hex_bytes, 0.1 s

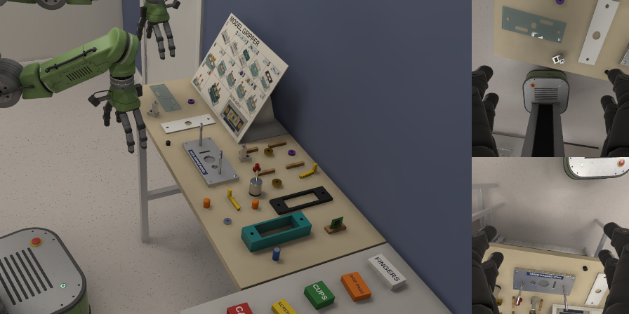R -234 861 1213, 0 100 0, -59 0 80, 123, tips 18 -70 147, 18 70 147, -18 70 147, -18 -70 147. L -200 803 1633, 0 100 0, 60 0 -80, 126, tips 18 74 147, 18 -74 147, -18 -74 147, -18 74 147. Base. Camera 1050, 5 60 80, 100 -8 0

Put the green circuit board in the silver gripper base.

7FC6EE82F7FD80189E2C08008187FC8007DD7FC8007DD7FC8008247FC7FF7FC7FF800800800000800800800800800800800800800800800800800800800
